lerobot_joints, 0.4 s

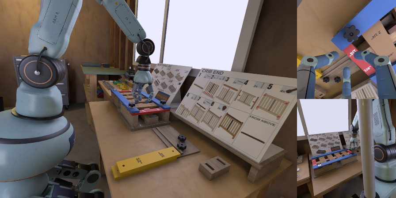R joints 8 4 122 3 43 -28, 355 -47 142, 0 1 -100, 95 32 0, 39, tips 0 -28 146, 24 13 146, -23 14 146. Torso joints 158. Base. Camera 81 -641 340, 45 85 -28, 89 -44 8
{"j1.pos": 7.7, "j2.pos": 3.6, "j3.pos": 122.1, "j4.pos": 2.7, "j5.pos": 43.3, "j6.pos": -28.4, "grip.pos": 27, "thumb_x.pos": 0.0, "thumb_y.pos": -27.8, "thumb_z.pos": 146.4, "index_x.pos": 24.3, "index_y.pos": 13.1, "index_z.pos": 146.0, "middle_x.pos": -23.3, "middle_y.pos": 14.0, "middle_z.pos": 146.3, "t1.pos": 158.4, "forward.pos": 0.0, "left.pos": 0.0, "turn_left.pos": 0.0}

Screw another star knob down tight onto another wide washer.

{"j1.pos": 16.6, "j2.pos": 15.4, "j3.pos": 109.7, "j4.pos": 4.8, "j5.pos": 44.1, "j6.pos": -32.5, "grip.pos": 28, "thumb_x.pos": 0.0, "thumb_y.pos": -27.5, "thumb_z.pos": 146.3, "index_x.pos": 24.6, "index_y.pos": 13.8, "index_z.pos": 146.0, "middle_x.pos": -24.1, "middle_y.pos": 14.0, "middle_z.pos": 146.4, "t1.pos": 158.4, "forward.pos": 0.2, "left.pos": 0.0, "turn_left.pos": 0.0}
